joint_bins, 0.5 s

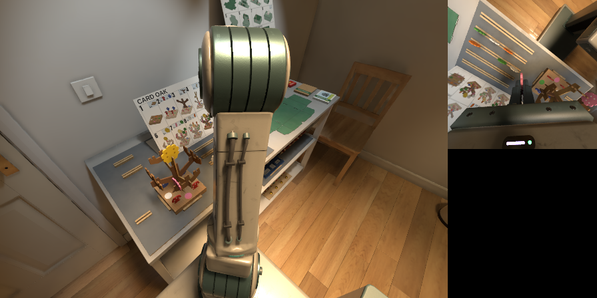R joints 55 11 16 104 -3 65 -78, 397 -288 252, 1 0 -100, -64 76 -1, 3. Torso joints 510. Base. Camera -18 93 684, 51 -50 -70, -70 -71 0

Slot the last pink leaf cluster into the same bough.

114 83 130 159 143 141 213 1 128 128 128 128
